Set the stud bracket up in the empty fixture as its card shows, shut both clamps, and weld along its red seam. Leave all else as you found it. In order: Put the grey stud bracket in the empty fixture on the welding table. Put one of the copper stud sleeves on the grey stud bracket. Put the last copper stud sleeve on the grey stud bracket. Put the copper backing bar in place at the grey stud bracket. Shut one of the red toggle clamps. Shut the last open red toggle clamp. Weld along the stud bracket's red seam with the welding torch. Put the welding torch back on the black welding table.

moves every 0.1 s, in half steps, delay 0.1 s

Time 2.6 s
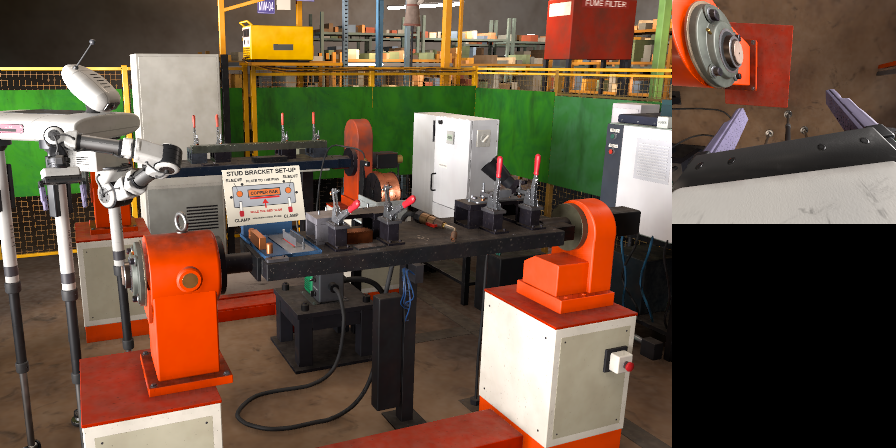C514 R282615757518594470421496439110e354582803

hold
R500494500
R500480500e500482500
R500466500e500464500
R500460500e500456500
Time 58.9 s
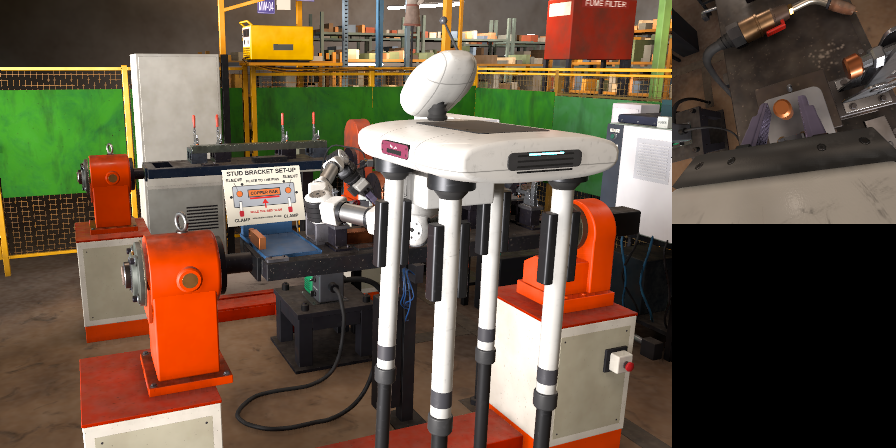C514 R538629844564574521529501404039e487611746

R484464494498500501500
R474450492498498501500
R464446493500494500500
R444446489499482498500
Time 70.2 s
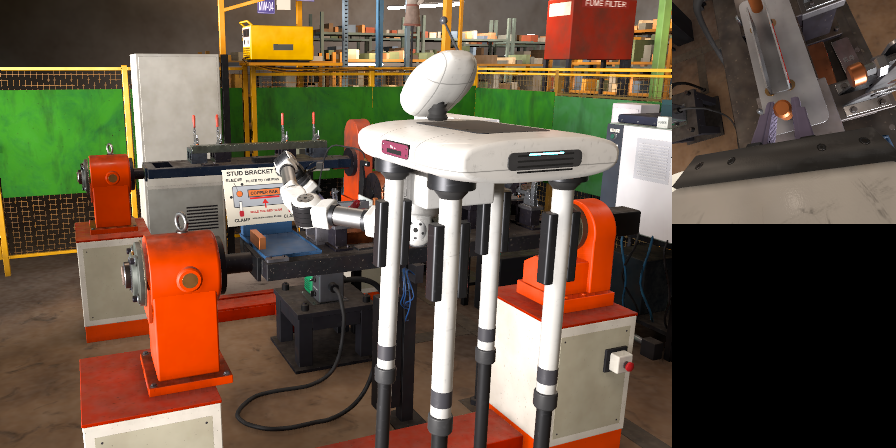C514 R492629825565574519528500404021e478611731

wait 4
R500500500500500500519
hold
hold
hold
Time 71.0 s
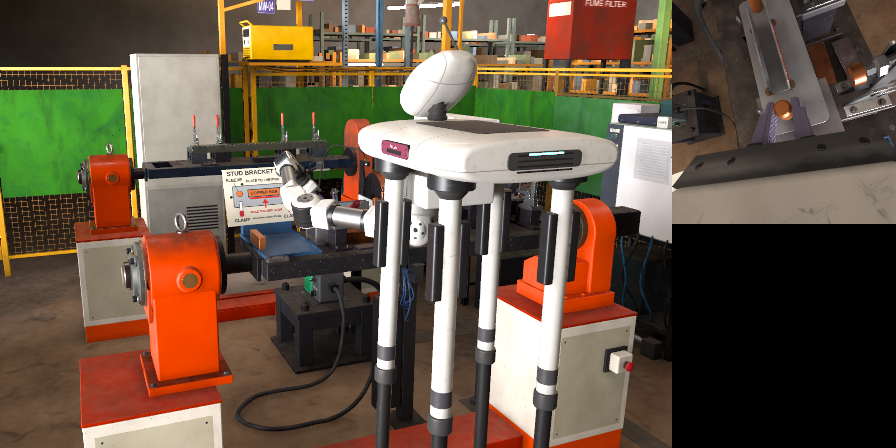C514 R492629825565574519528500404025e477611731

hold
hold
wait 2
R492482497
R482462495
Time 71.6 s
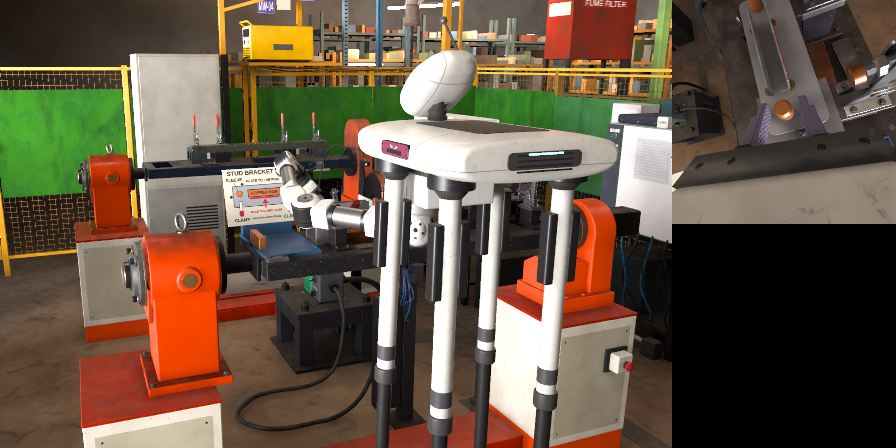C514 R492627825565574519528500404040e478610731

R479448497498498501500
R479442499498492501500
R487442506498480501500
R492446511498470501500
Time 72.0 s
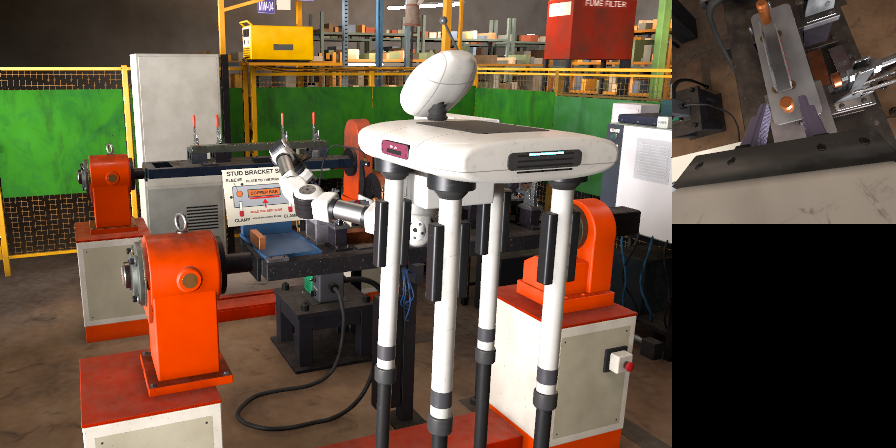C514 R488617825564574521532499405040e479605732

R491458509496466502500
R485468505496464502503
R479484497496464502500
R473494489496464502506
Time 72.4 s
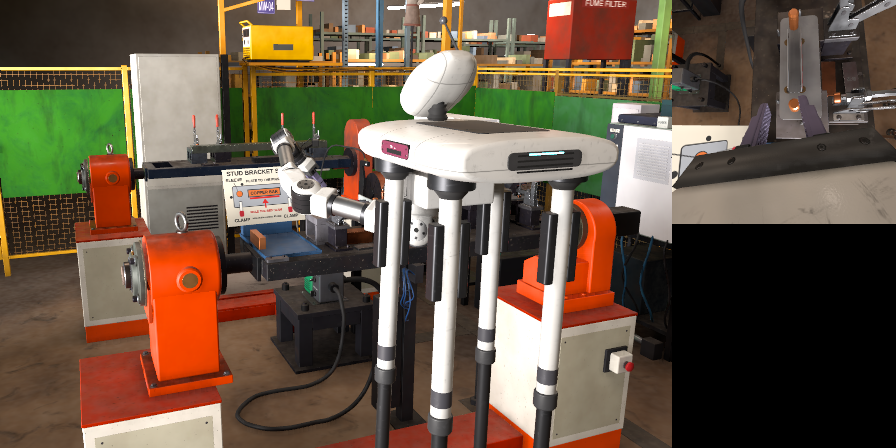C514 R486608826556576534555497417040e477600727

R468500484498464501500
R465502481498464501503
R464504479496464502500
R465504481496464502503
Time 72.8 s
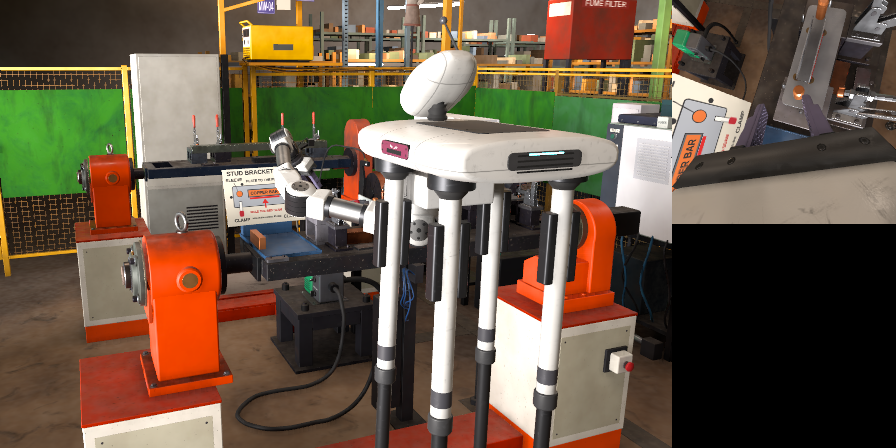C514 R478608823544577546576496435049e473599716

R465504481496464502500
R464504479496464502503
R464504479497464504500
R464504479497464504500
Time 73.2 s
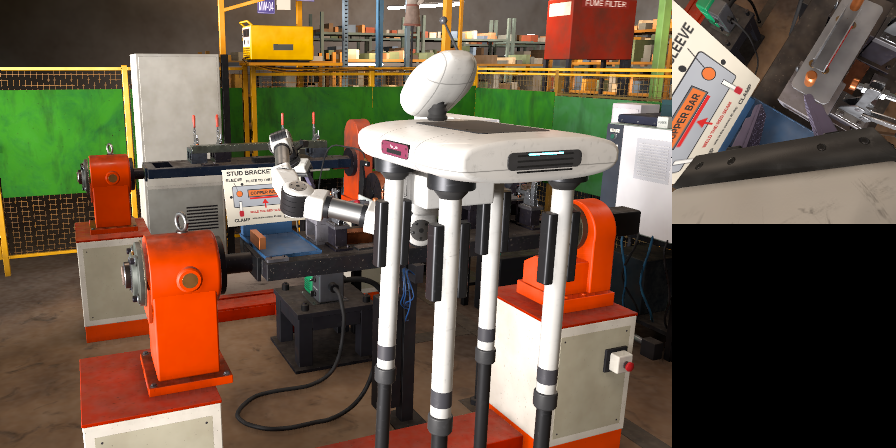C514 R471609818529579554591496458055e471597706

R464504479496464502500
R463506478496464502504
R459512473496464502500
R452520469496464502500
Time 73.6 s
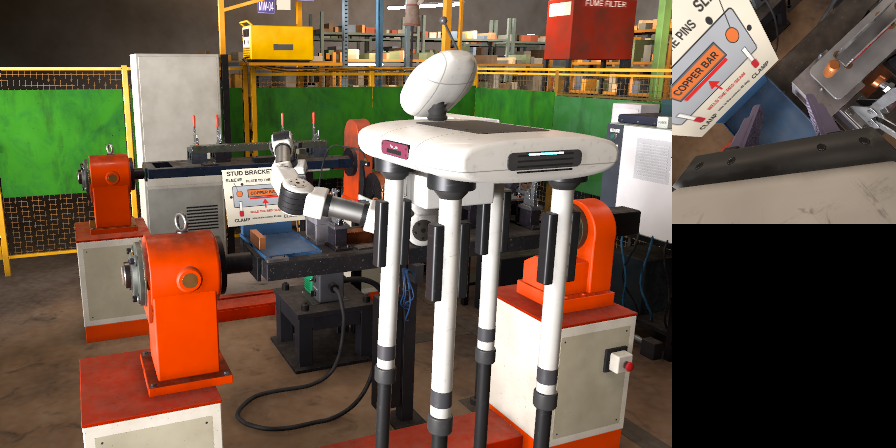C514 R463610814512581558599497485059e471594697

R444534465496464502500
R438546458496464502500
R431556453496464502500
R430562449496466502504
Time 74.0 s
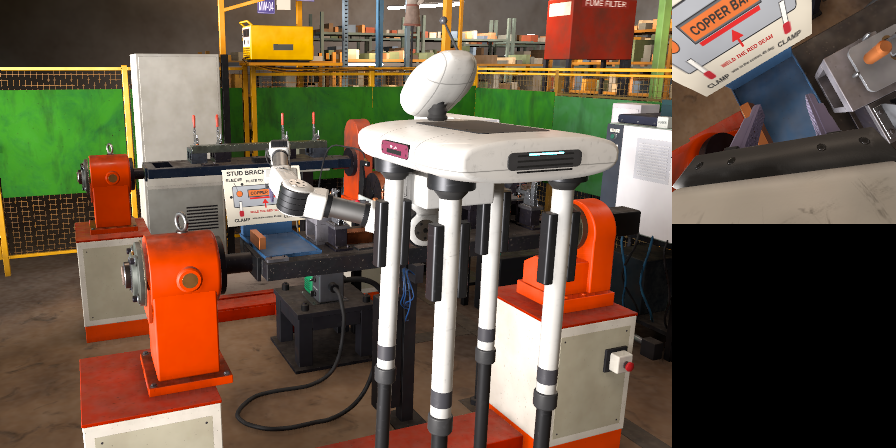C514 R450619806495582557599497512059e471592688

R431564451496468502500
R437558455496472502500
R450546464498478501500
R466532474498484501500
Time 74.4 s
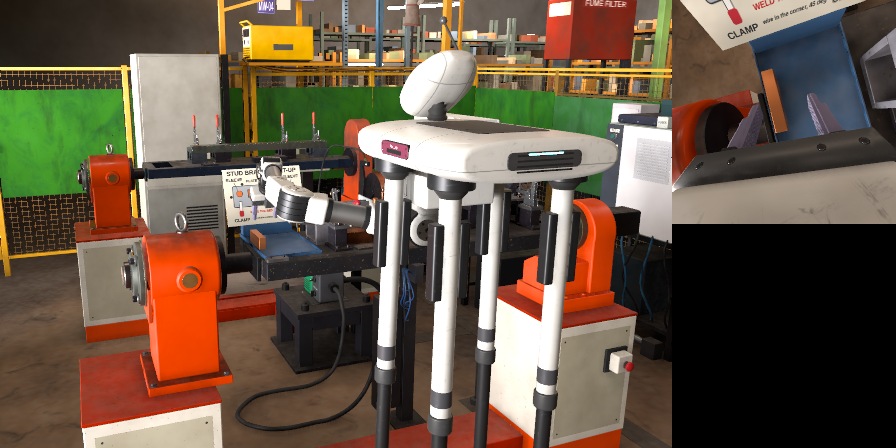C514 R436632795482584552594499534063e471595679

R483516488498492501500
hold
hold
R500500500500500500503
hold
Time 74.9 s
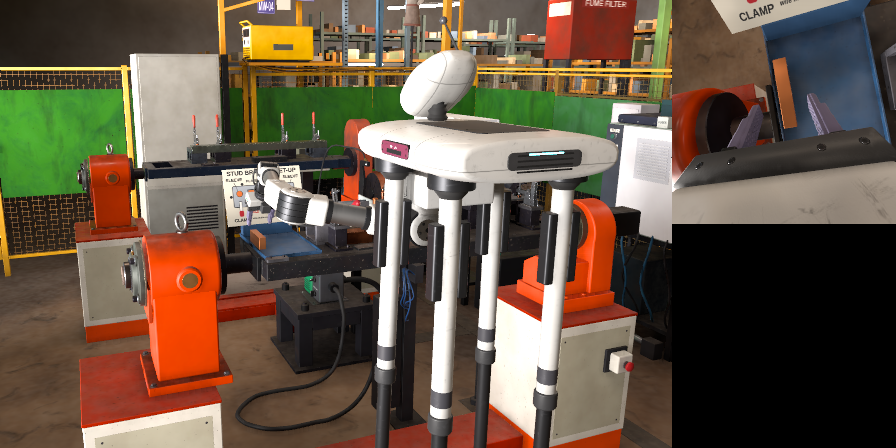C514 R433635793479584551592499539063e471596677

hold
R500500500500500500494
hold
hold
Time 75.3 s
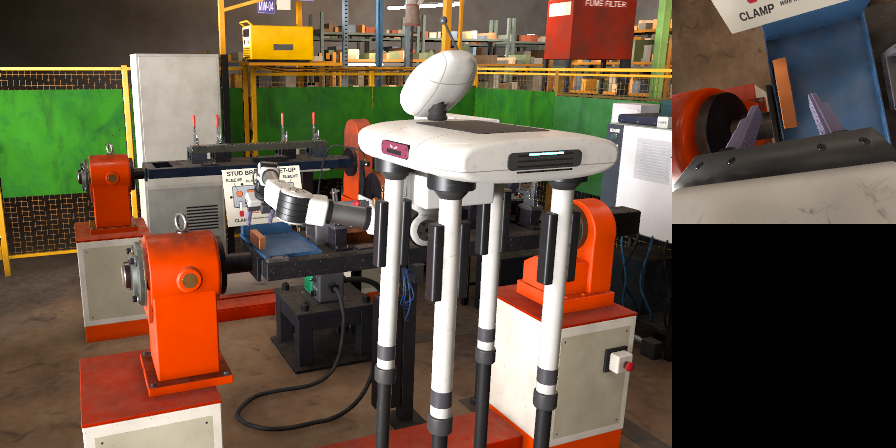C514 R433635793479584551592499539064e471596677

R499516507500500500495
R496534515500502500491
R493544519
R491542519
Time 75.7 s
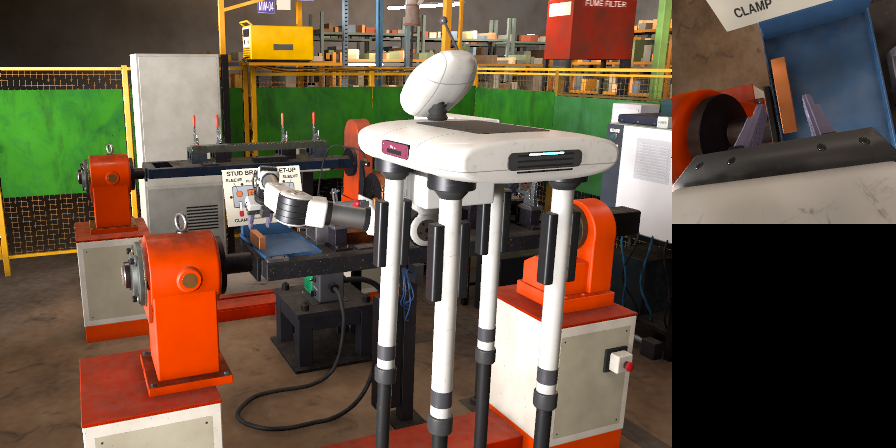C514 R432639795480584551592499539051e470598679

R493536519
R495530518
R494526516
R494524511500500500503
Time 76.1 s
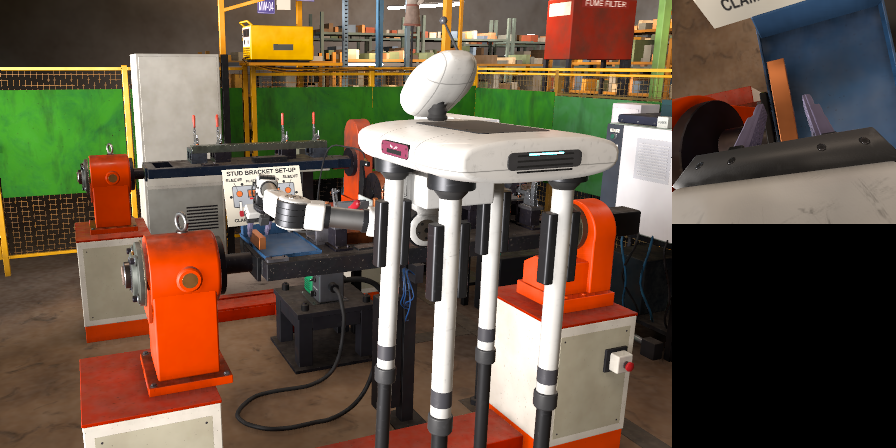C514 R430647799480584551592499538051e469602683

R497514508
hold
hold
R499500498500500500460
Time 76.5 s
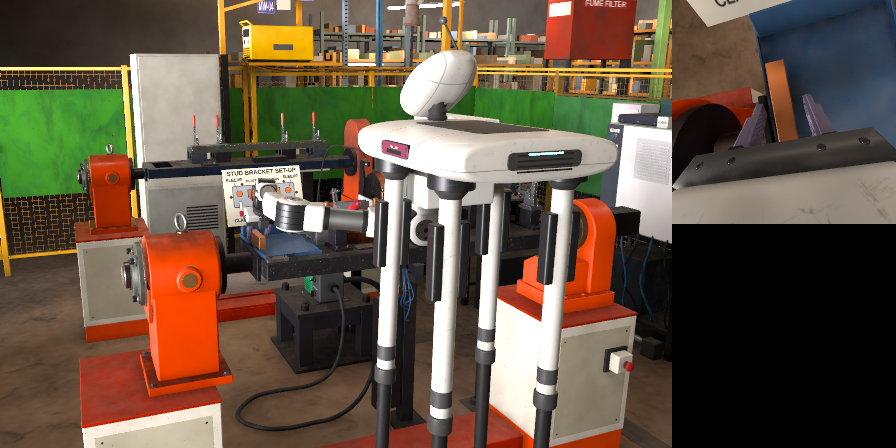C514 R430649801480584551592499538054e469604685

R499500498500500500460
R500500500500500500460
R500500500500500500460
R500500500500500500462
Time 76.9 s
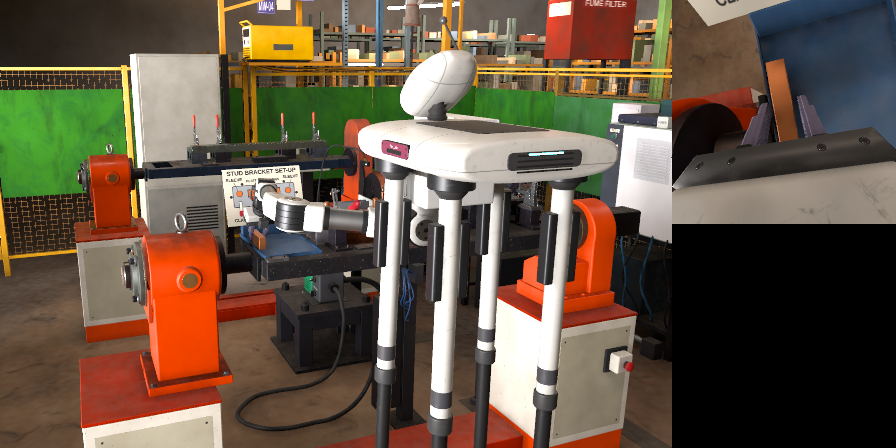C514 R430649800480584551592499538031e469604685

hold
hold
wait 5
R500476500
R501450502500500500500
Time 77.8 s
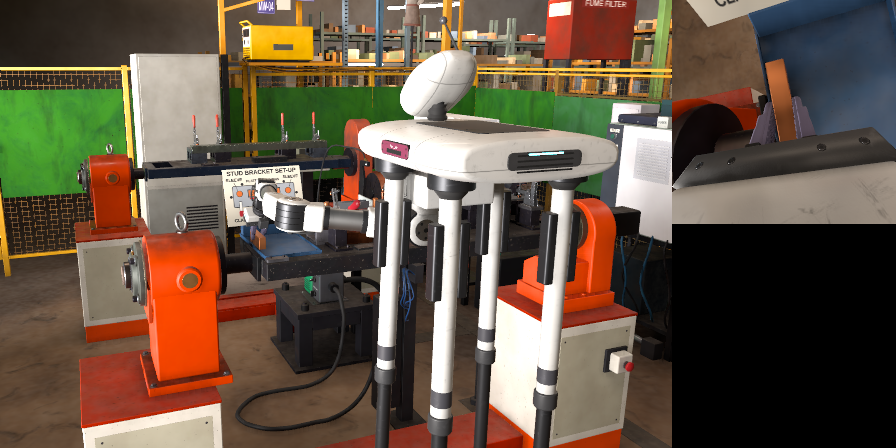C514 R430649800480584551593499538024e469604685

R504422505501504502500
R513406505503510501500
R523400511503520501500
R531400519503530501500
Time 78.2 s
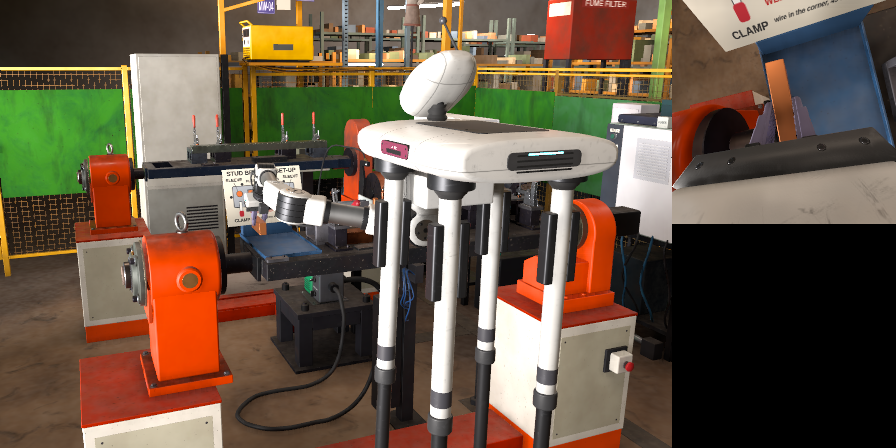C514 R432634802483584551594499533024e470598686

R538404524501536502500
R543410526501536502500
R548422526502536499500
R552436526502538499500
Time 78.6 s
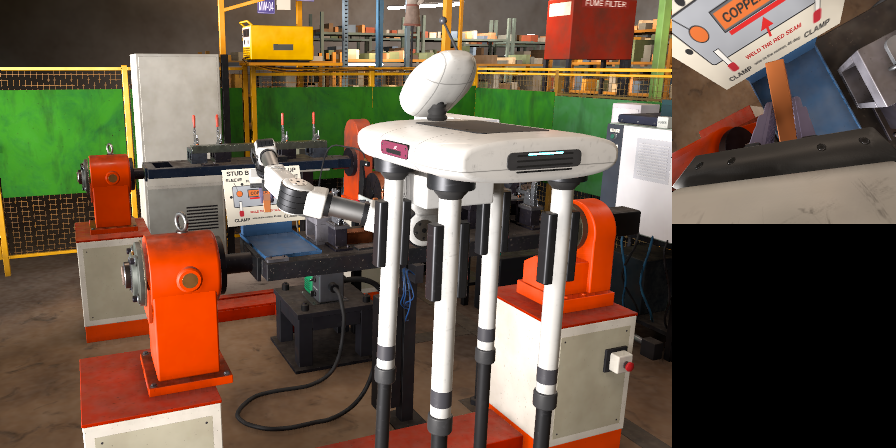C514 R440616807497584554600499507024e471592692

R557452528503538501500
R564464532503536501500
R567474530502536499500
R570478531500536500500
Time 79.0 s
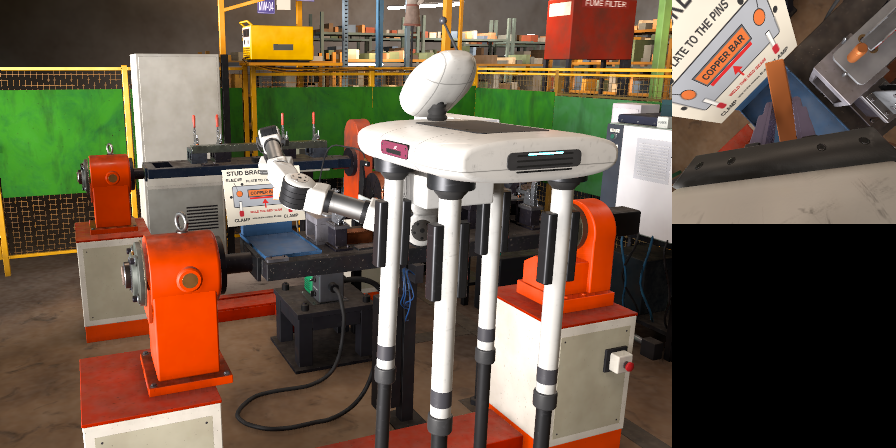C514 R453608814512584553598499479024e472590700

R569480530500536500500
R572480531502536499500
R569480530502536499500
R569480530502536499500
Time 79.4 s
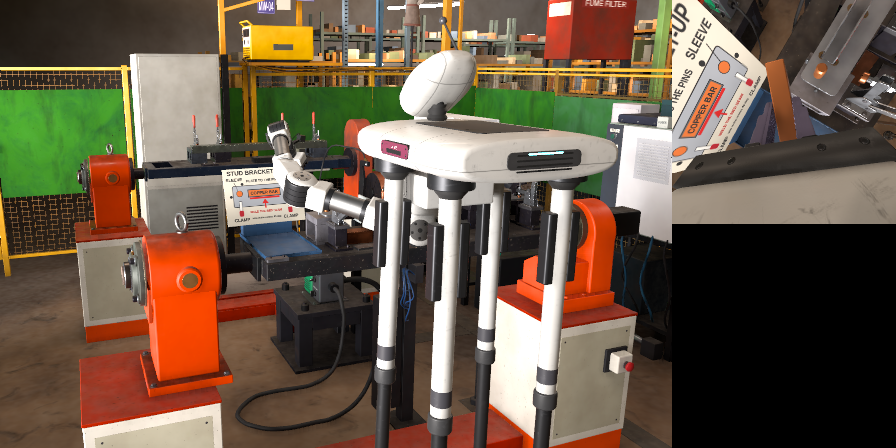C514 R470604821528584547587499450024e474591713

R569480530502536499500
R571482529500536500500
R574484527500536500500
R578486525502536499500
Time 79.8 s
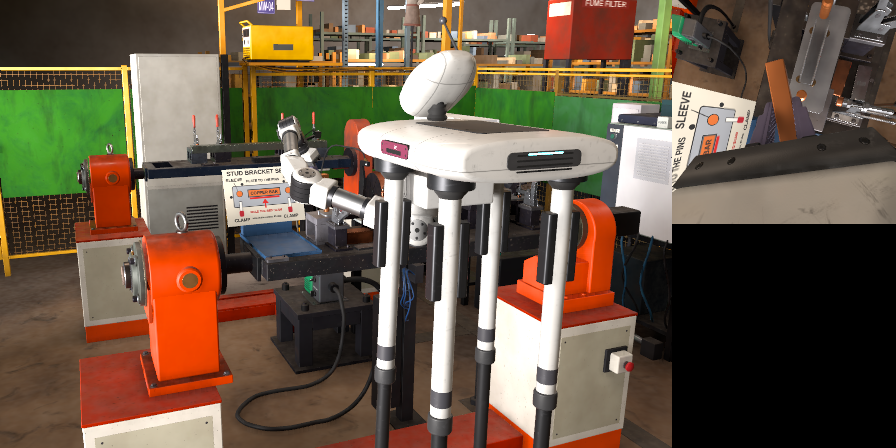C514 R483602827539584538572499431024e477590722

R584492523502536499500
R589500520502536499500
R591508519502534499500
R585514516500532500500
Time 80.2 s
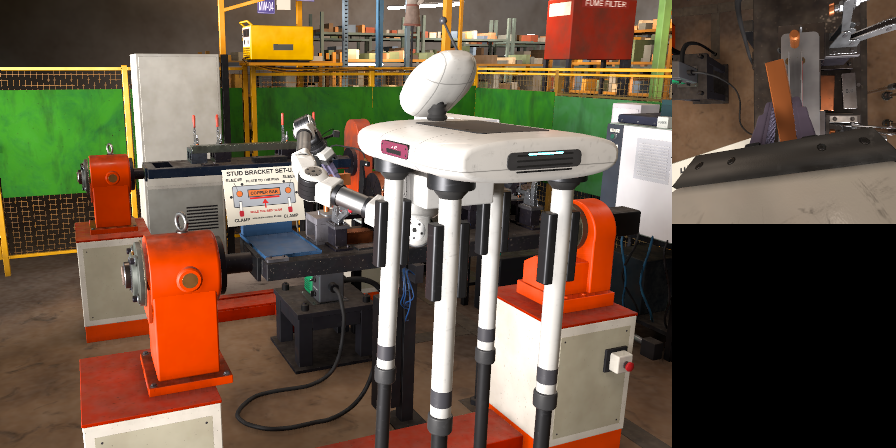C514 R502603833548584527550499414024e482591733

R563528508500522500500
R540540501502512499500
R518542496501506497500
R506534495
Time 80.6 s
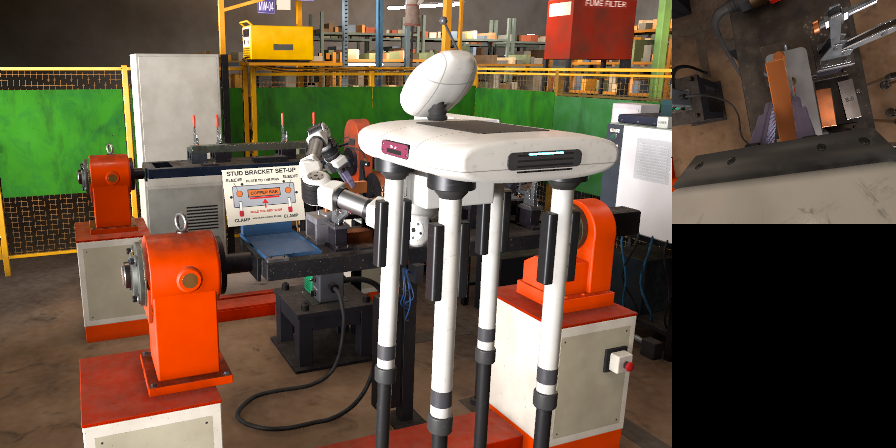C514 R515611835551584520537500407024e484595739

R501516497
hold
R499492498
hold
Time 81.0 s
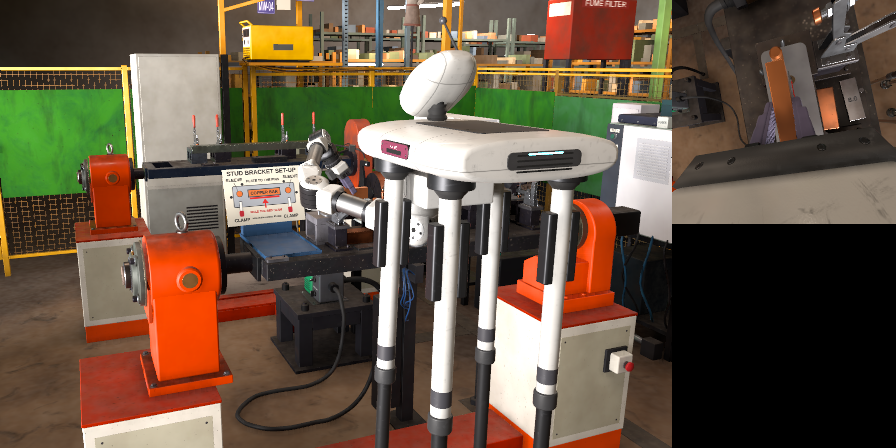C514 R515615834551584519537499407024e483599738

hold
hold
hold
R500490496
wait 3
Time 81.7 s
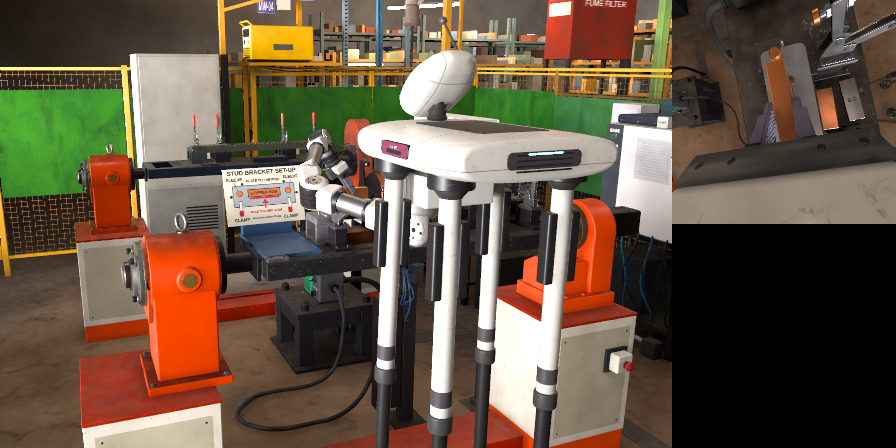C514 R515615834551584520537499407024e483598738

hold
R499496498
R498500496502500499500
R498504496503500496500
R498504496503498496500
R500504496
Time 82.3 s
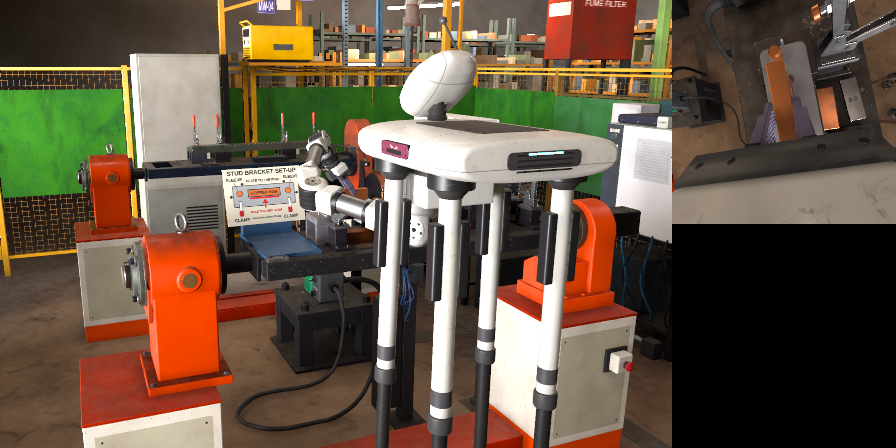C514 R515617834552583520537500407024e482600737

R499492498
R499492498
hold
hold
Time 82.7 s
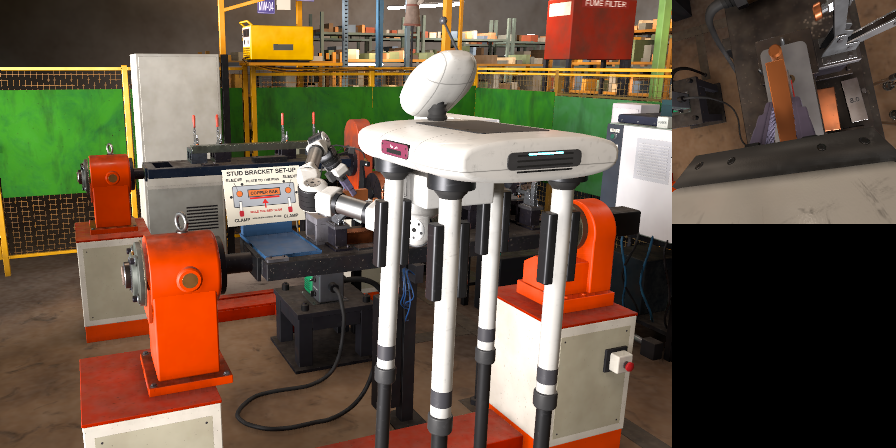C514 R515617834552583521537500407024e482600737

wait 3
R498494496
R500498496
R500500496
hold
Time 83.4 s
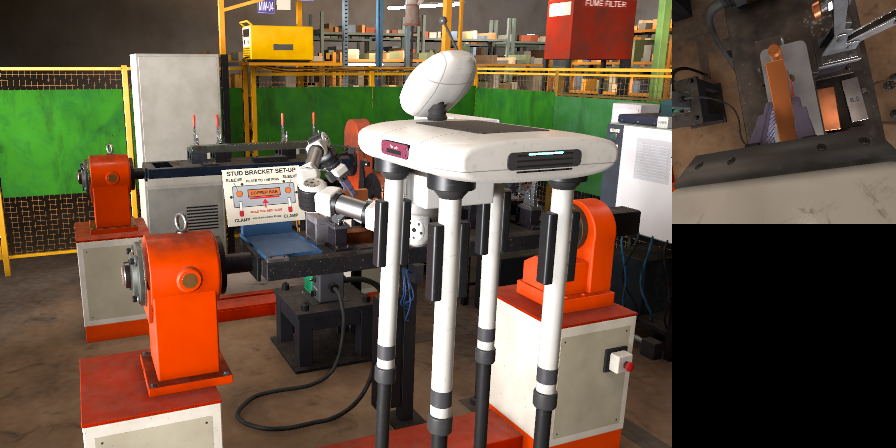C514 R515617834552583521537501407024e481600737

R499500498
R500500496501500497500
R500498496501502497500
R499498498499504498500
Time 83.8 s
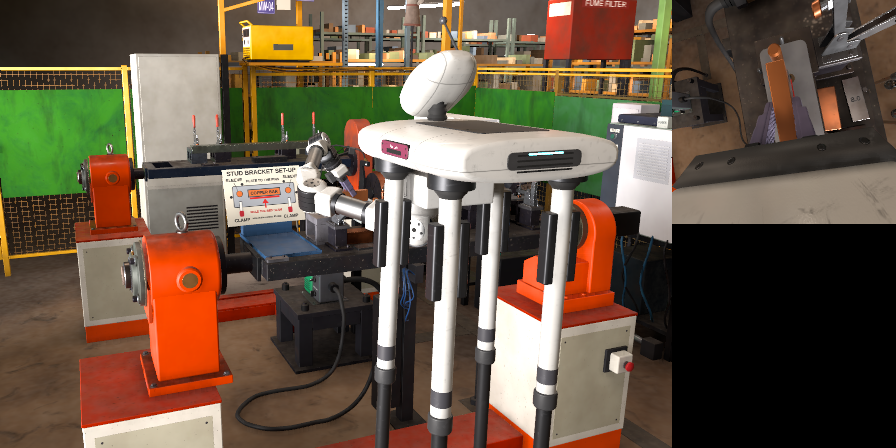C514 R515618834552583522537501407024e481601736

R499500498499504498500
hold
R501498497500500500500
hold
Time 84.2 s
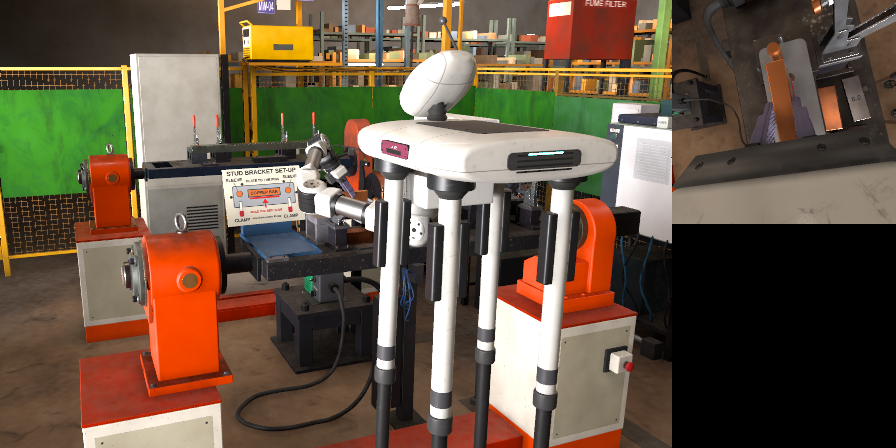C514 R515619834553582521536501407024e481601737

R499496498501498497500
R500498500
R499500498502498499500
R499500498
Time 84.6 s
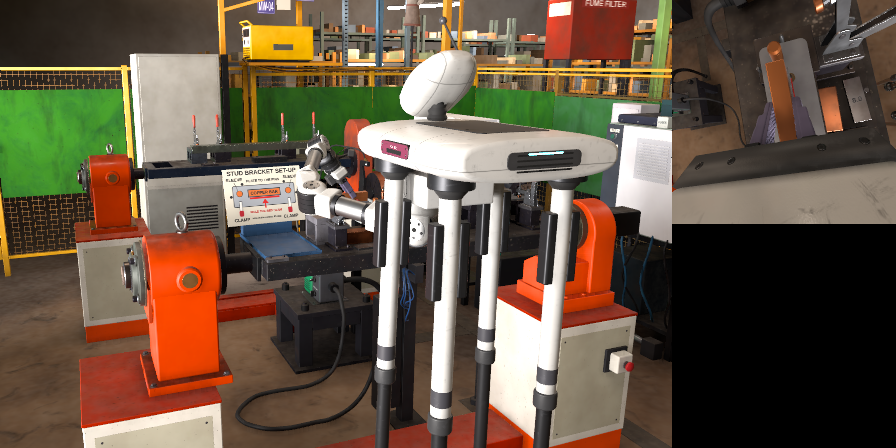C514 R515620834553582522537500407024e481602736

R499500498
R499500498499498498500
R499502498
R499502498
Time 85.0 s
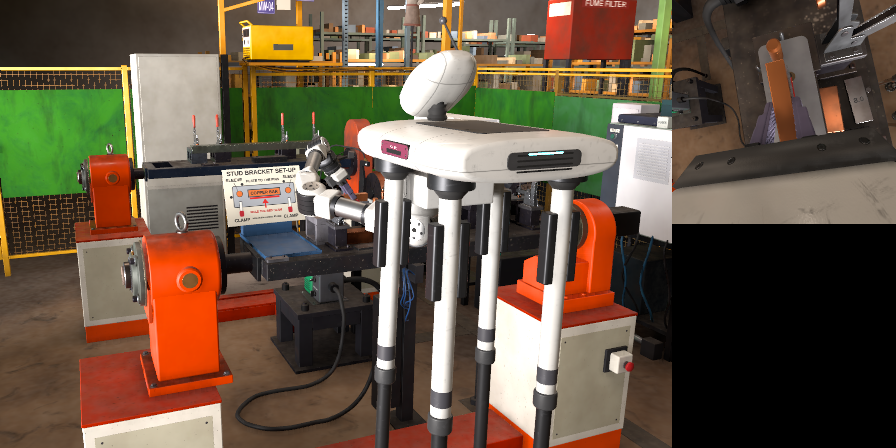C514 R515621834553582522538500407024e481603736

R499500498
R501500497502500499500
R501500497
R501502497499502498500
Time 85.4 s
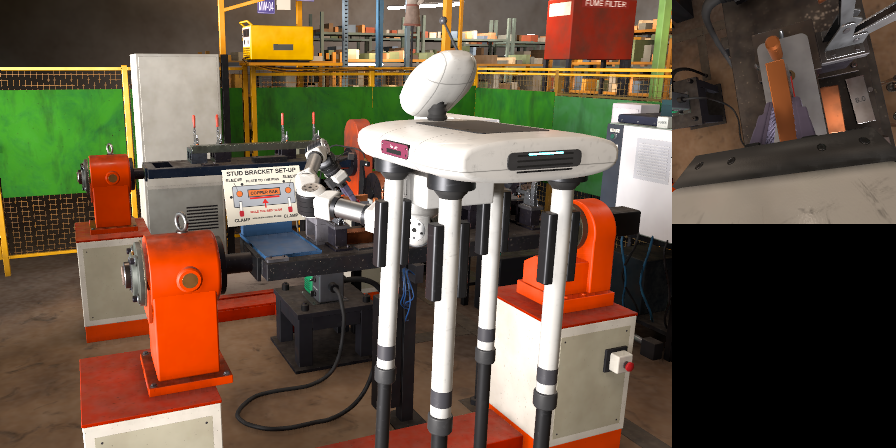C514 R515622834553582523538501407024e480604735

R499504498
hold
R500504500499500498500
hold
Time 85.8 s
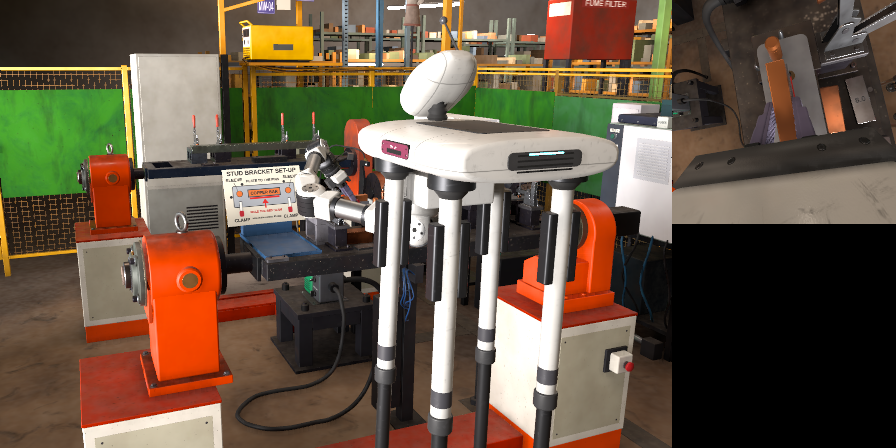C514 R515622834554581522537501407024e480605736

R500502500
R500500500500498500500
R498494501500500500500
hold
hold
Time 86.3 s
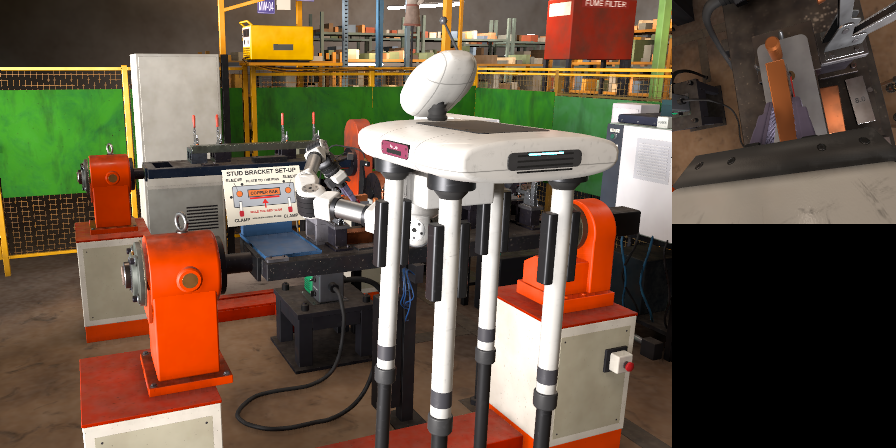C514 R515622834554581522537501407024e480605736

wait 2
R499496498
R499500498
R501506497500500500500
R501510497498500501500
R501516497497500504500
R499494498500500500500
